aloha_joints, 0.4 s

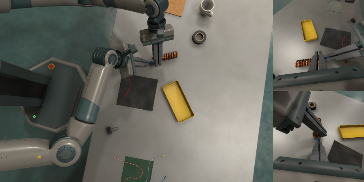R joints 66 -12 -86 79 -147 77 64, 626 289 26, 53 27 -80, 46 -89 1, 4. L joints 34 36 -12 90 71 -90 -39, 679 302 44, 28 -57 -78, -86 -51 7, 5. Torso joints 728. Camera 648 84 906, -3 8 -100, 96 29 0
[0.595, 0.623, -0.209, 1.572, 1.246, -1.579, -0.687, 0.04, 1.155, -0.207, -1.502, 1.370, -2.572, 1.337, 1.119, 0.03, 0.728]

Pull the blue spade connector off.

[0.594, 0.622, -0.207, 1.571, 1.236, -1.568, -0.688, 0.00, 1.192, -0.136, -1.524, 1.421, -2.465, 1.223, 0.980, 0.00, 0.727]
